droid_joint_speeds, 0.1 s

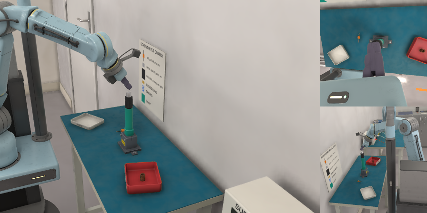R joints -48 12 7 97 18 59 99, 300 463 256, -13 58 -80, 98 20 -1, 0. Torso joints 320. Base. Camera 1323 72 669, -81 42 -41, 44 90 3

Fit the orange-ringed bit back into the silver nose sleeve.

[-0.65, 0.04, -0.17, -0.38, -1.31, 0.42, 1.45, 0.67, 0.000, 0.000, 0.000, 0.00]
